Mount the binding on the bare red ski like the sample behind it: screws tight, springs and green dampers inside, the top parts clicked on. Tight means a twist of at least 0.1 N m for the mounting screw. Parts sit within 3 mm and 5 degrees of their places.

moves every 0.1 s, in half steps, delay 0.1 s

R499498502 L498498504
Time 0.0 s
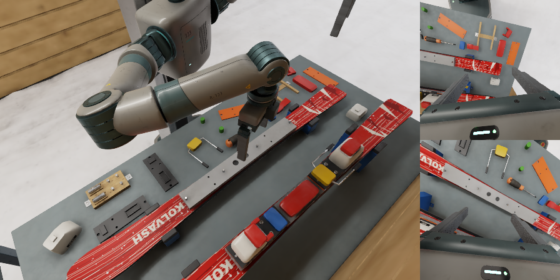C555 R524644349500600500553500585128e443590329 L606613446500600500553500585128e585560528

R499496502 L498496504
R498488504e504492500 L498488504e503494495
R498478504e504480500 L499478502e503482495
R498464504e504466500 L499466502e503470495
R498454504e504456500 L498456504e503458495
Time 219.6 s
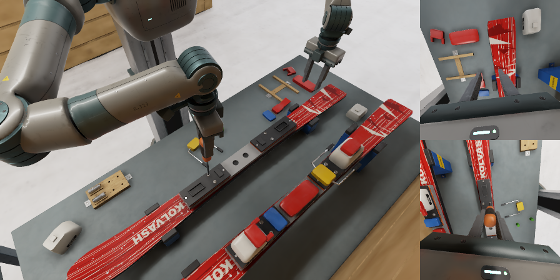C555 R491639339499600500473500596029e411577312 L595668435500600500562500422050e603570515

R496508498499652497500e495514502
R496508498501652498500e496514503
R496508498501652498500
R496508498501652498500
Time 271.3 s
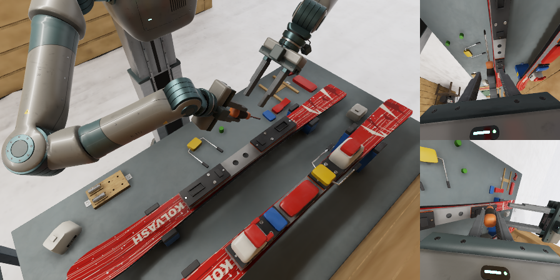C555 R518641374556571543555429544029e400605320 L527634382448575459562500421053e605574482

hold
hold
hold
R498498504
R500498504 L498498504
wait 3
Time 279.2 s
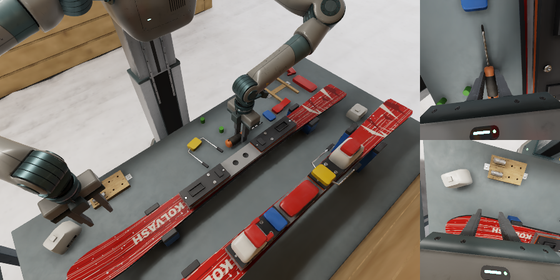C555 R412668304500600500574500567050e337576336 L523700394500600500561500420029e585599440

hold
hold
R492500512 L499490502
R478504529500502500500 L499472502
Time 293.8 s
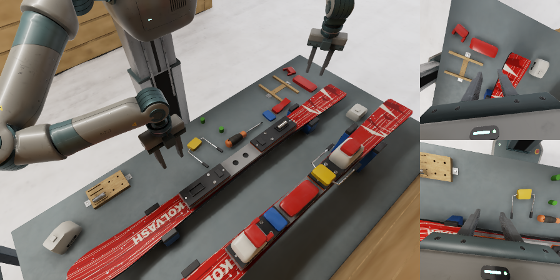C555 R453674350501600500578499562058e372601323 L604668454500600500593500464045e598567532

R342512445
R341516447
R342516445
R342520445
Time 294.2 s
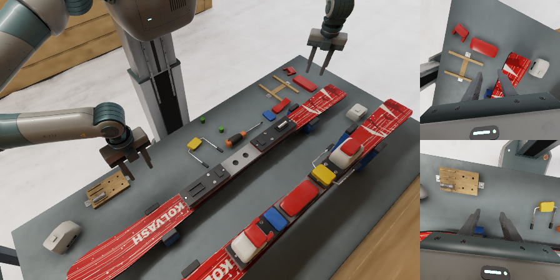C555 R427677340500600500578500562058e345586332 L604668454500600500593500464045e598567532

R344522444
R353526449
R369528454
R395532463
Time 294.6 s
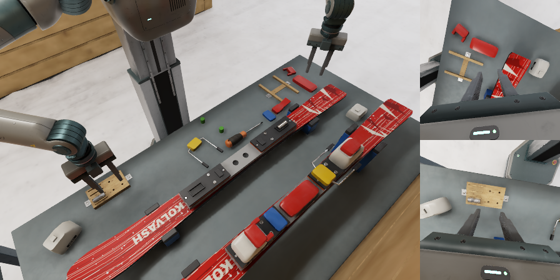C555 R405680333500600500578499562058e331575341 L603668454500600500593500464045e598567532

R424532473
R455528486
R480520495
R493512501
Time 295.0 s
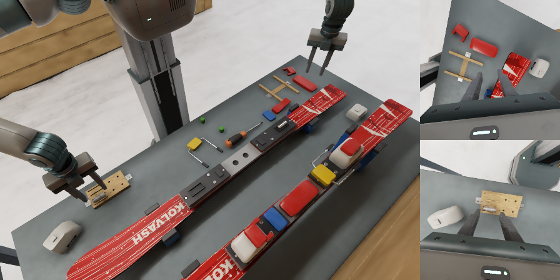C555 R393686328500600500578499562058e325569346 L603668453500600500593500464045e598567532

R499506502
R499502502
hold
hold
R499500502
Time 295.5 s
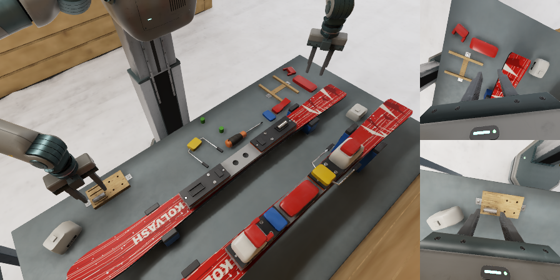C555 R393687328500600500578500562058e326570346 L603668453500600500593500464045e598567532

hold
R501500503
R503500504
hold
R501500503
hold
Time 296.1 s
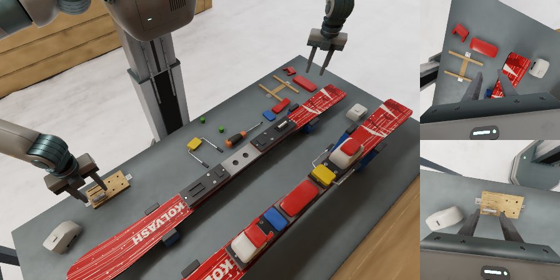C555 R393687329500600500578500562058e326570345 L603668453500600500593500464045e598567532

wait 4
R497510501
R496520500
R496532500
R497536501
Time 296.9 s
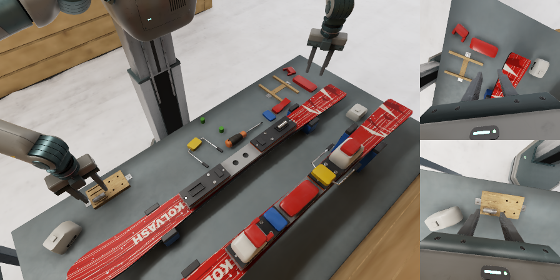C555 R393689328500600500578500562058e327571345 L603668454500600500593500464045e598567532

R499530502
R499520502
hold
R499504502
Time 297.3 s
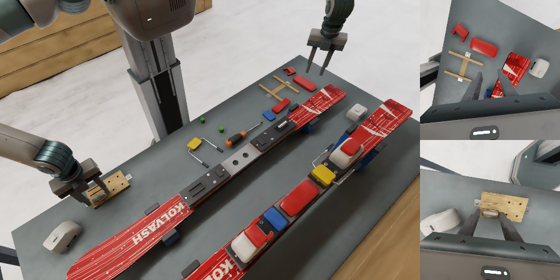C555 R393694328500600500578500562058e328574344 L603668453500600500593500464045e598567532

hold
hold
hold
R499498502499502502460
R499498502499502502460
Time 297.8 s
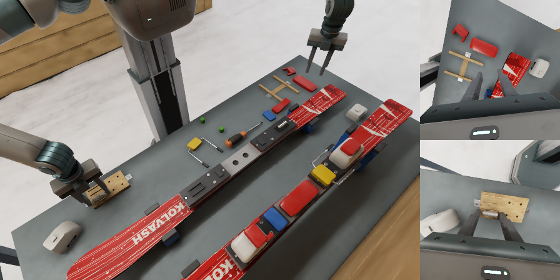C555 R393695328500600500578500562058e328574344 L603668453500600500593500464045e598567532

R499498502500500500460
R499498502500500500490
R499498502500500500490
R499492502500500500490
R504482502
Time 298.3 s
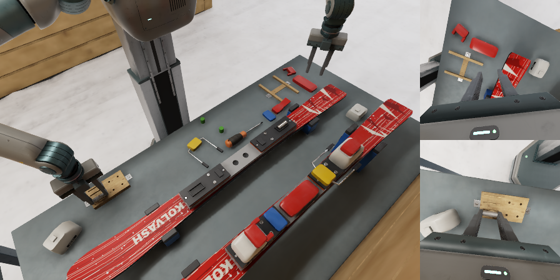C555 R393695328499600500579500562043e328574344 L603668453500600500593500464045e598567532

R527460500
R556440499
R595430498
R623430499e559542454
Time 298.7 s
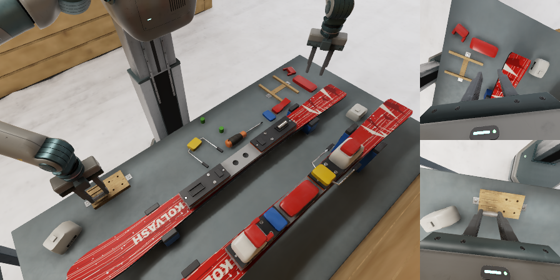C555 R398688328500600500579500562043e329574342 L603668454500600500593500464045e598567532

R644438499e582554438
R653444499
R656450498
R657456499
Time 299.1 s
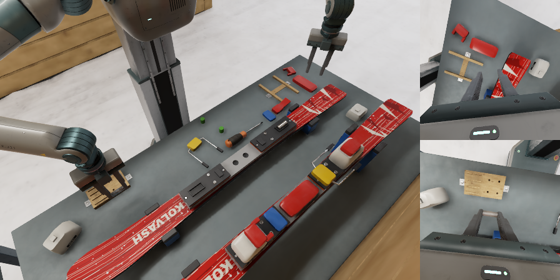C555 R421678327499600500579500562043e344584332 L604668453500600500593500464045e598567532

R657460499
R659464499
R659466499
R659472499
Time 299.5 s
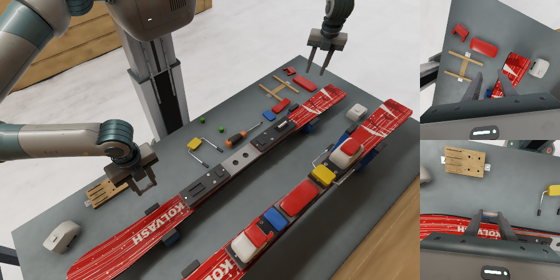C555 R448672327499600500579500562043e367593322 L604668453500600500593500464045e598567532

R651478498e651526466
R637486499
R608498498
R579506499
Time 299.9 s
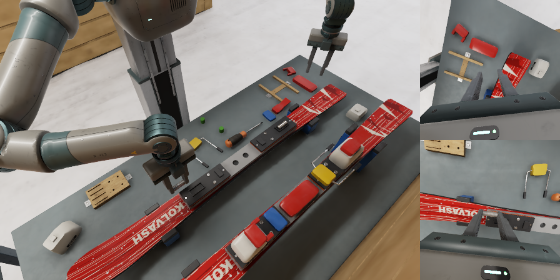C555 R473669326499600500579501562043e391597317 L604668453500600500593500464045e598567532

R545512500
R520512501
R504510500
hold
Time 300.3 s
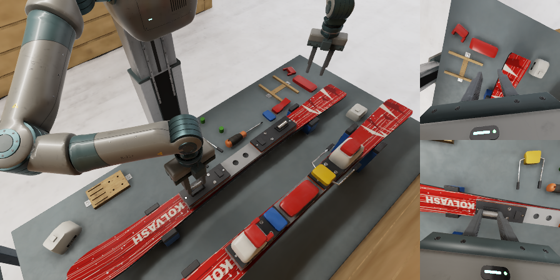C555 R481671326499600500579501562043e396599318 L604668454500600500593500464045e598567532

R497504501
R497502501
hold
hold
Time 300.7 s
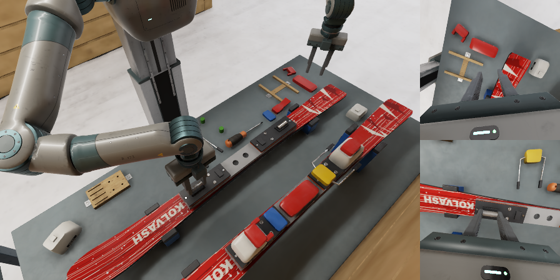C555 R481671326500600500579500562043e396599318 L604668454500600500593500464045e598567532

hold
hold
hold
R494496499
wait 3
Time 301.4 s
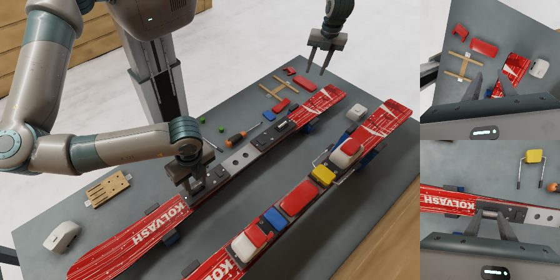C555 R481671326499600500579500562043e396599318 L604668454500600500593500464045e598567532

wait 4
R498500504
R500504504
R500506504
R499508502
R497508501
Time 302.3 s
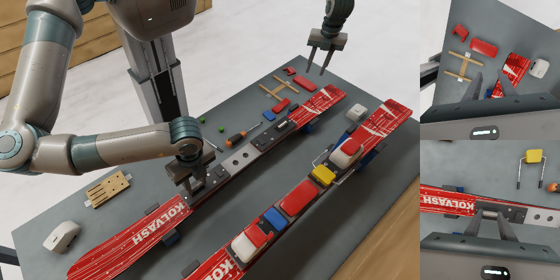C555 R481672326499600500579500562043e396600318 L604668454500600500593500464045e598567532

R497510501
R497512501
R497514501
R497512501
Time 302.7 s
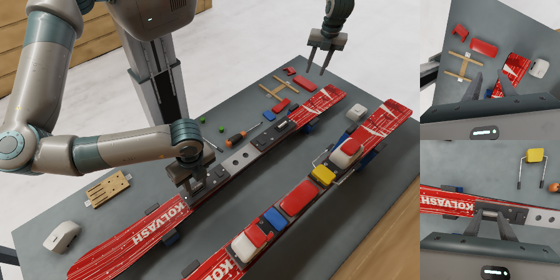C555 R481674326499600500579500562043e396601318 L604668454500600500593500464045e598567532

hold
hold
R497502501498500499511
hold
hold
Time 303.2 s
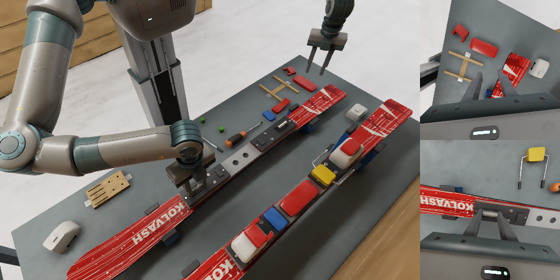C555 R481675326500600500579501562051e396601318 L604668454500600500593500464045e598567532

hold
R497496501
R497482501
R499468506501498498500
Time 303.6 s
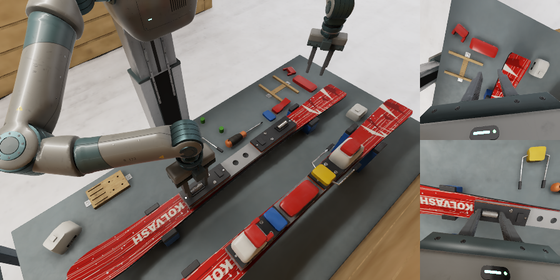C555 R481675326500600499579501562054e396601318 L604668454500600500593500464045e598567532

R510466538501486498500
R520476580500470500500
R531492621500454500500
R539504645500446500500e585522509
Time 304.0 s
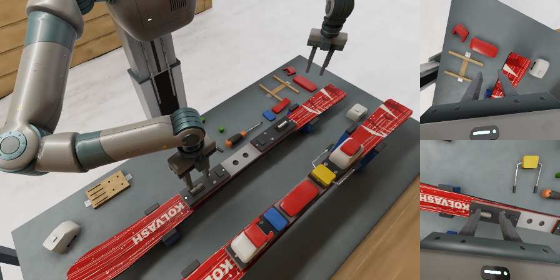C555 R483671334500600499572500569054e398600318 L604668454500600500593500464045e598567532

R543512658502442501500
R543518663502440501500
R543522663502438501500
R542526662500438500500
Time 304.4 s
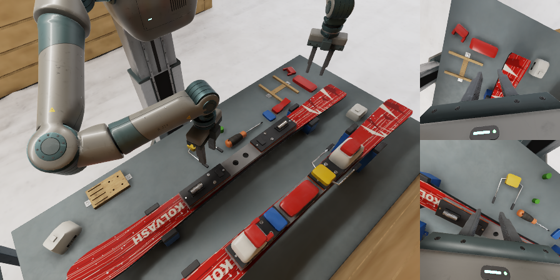C555 R491673359500600500546500589054e413605320 L604668454500600500593500464045e598567532

R543530660500440500500
R543536660500440500500
R540542648500444500500
R535548632501448498500
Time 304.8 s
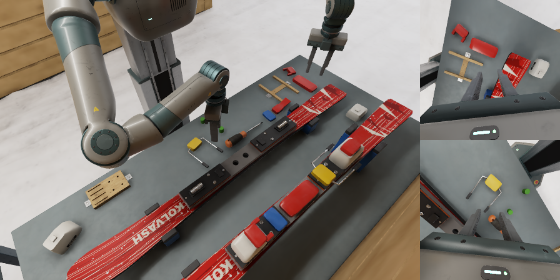C555 R498678386500600499512501599054e433613328 L604668454500600500593500464045e598567532

R526550600503458499500
R515548568503466499500e547522539
R506538537
R501526516
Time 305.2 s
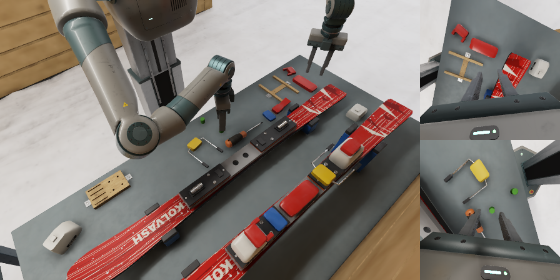C555 R503688402500600500487500599054e448620338 L604668454500600500593500464045e598567532

hold
R499506502
R497502501
R497502501
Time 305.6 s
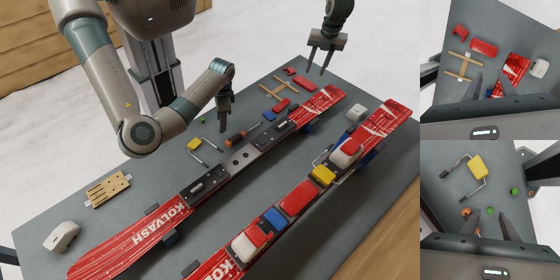C555 R503689403500600500486500599054e448620339 L604668454500600500593500464045e598567532

hold
hold
hold
R498498499500500500480
hold
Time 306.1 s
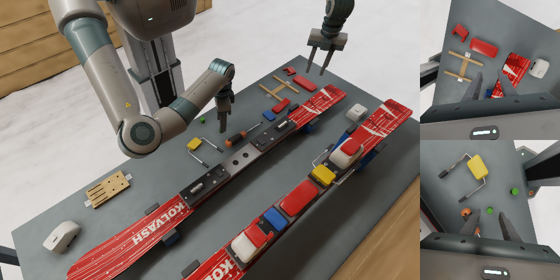C555 R503690403500600500486500599051e447621339 L604668454500600500593500464045e598567532

hold
R497498501
R497500501
R497512501
R496528500
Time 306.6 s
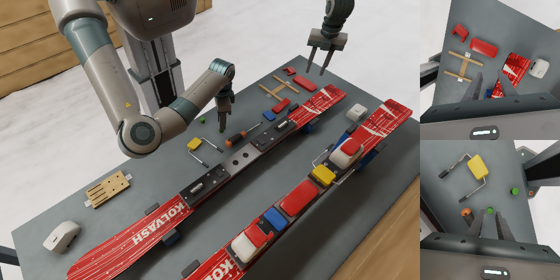C555 R503690403500600500486500599034e448621339 L604668454500600500593500464045e598567532

R496536500
R496536500
R496526500
R498516499
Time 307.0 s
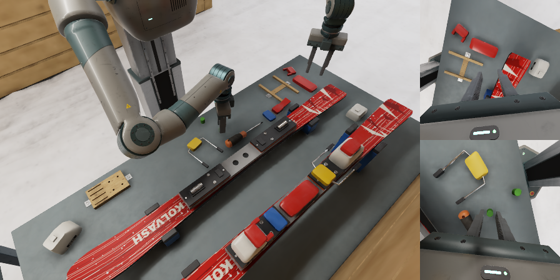C555 R503696403500600500486500599034e446623340 L604668454500600500593500464045e598567532

R498508499
hold
hold
hold
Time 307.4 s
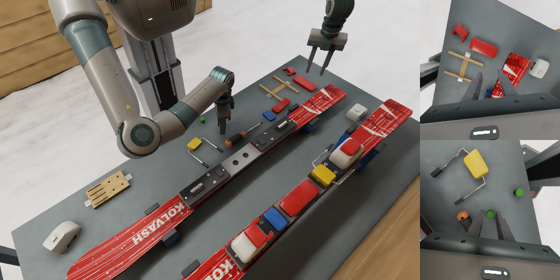C555 R503697403500600500486500599034e446624341 L604668454500600500593500464045e598567532

R497498501498500499466
hold
hold
hold
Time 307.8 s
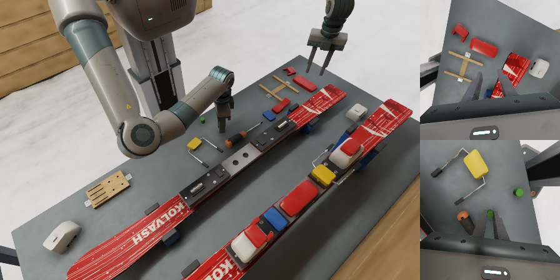C555 R503697403500600499486501599018e446624341 L604668454500600500593500464045e598567532

hold
R497492501
R499480497
R508452479500498500500
R518426455
R535410421
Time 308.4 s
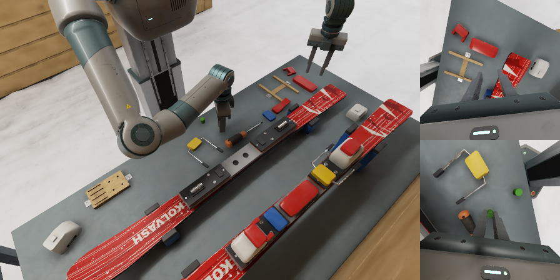C555 R504693401500600499486501599018e447620338 L604668454500600500593500464045e598567532

R547408394502498501500e499414444
R558416372
R564426364500498500500
R563442366
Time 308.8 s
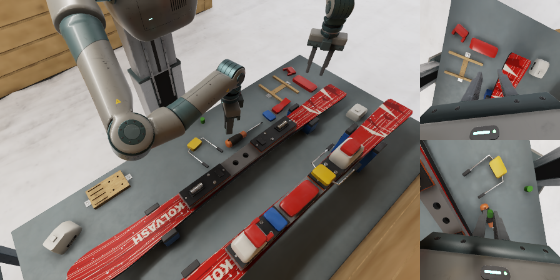C555 R511680387500600500485500599018e446610331 L604668454500600500593500464045e598567532

R558458375499498497500
R548480396499498497500
R533500420
R519510454
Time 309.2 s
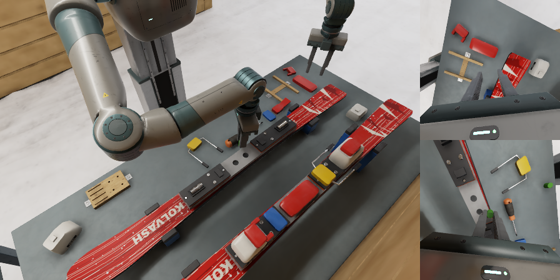C555 R521673366500600500484500599018e445601326 L604668454500600500593500464045e598567532

R506512479
R501508494
R497506501
hold
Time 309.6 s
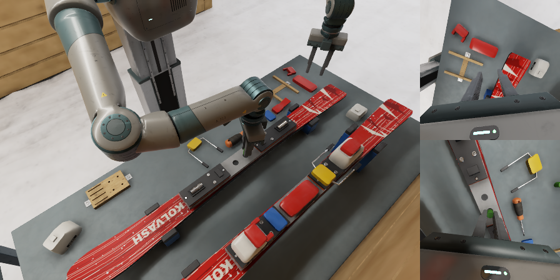C555 R523675360500600500483500599018e445601326 L604668454500600500593500464045e598567532

R497502501
hold
hold
hold
